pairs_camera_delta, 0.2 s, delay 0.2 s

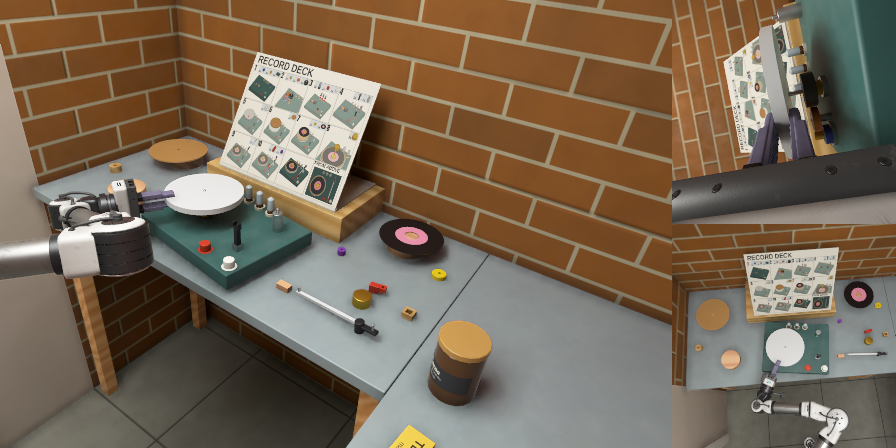R -406 -62 1184, 88 -18 43, -8 85 52, 14. Base. Camera 719, 8 -85 -52

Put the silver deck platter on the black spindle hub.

position x=-1 y=+8 z=+4 rotation rx=+0.6 ry=+0.4 rz=-0.6 grip=-14 | base forward=+0 left=+0 turn_left=+0.0
